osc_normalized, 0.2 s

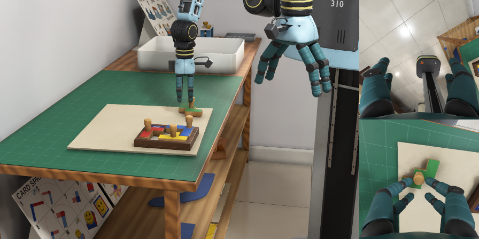R 175 -466 69, 0 1 -100, 75 66 0, 23, tips 19 -20 131, 19 20 131, -19 20 131, -19 -18 131. L 541 173 320, 0 0 -100, 0 -100 0, 112, tips 19 66 131, 19 -66 131, -19 -66 131, -19 66 131. Base. Camera 1440 736 624, -67 -66 -34, -69 72 -1

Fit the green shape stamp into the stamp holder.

[0.000, 0.000, -0.013, 0.000, 0.000, 0.000, 0.70, 0.000, 0.014, 0.000, 0.000, -0.012, 0.000, 0.000, -0.012, 0.000, 0.000, 0.010, 0.000, 0.000, 0.000, 0.000, 0.000, 0.000, 0.000, -1.00, 0.000, 0.000, 0.000, 0.000, 0.000, 0.000, 0.000, 0.000, 0.000, 0.000, 0.000, 0.000, 0.000, 0.000, 0.000]
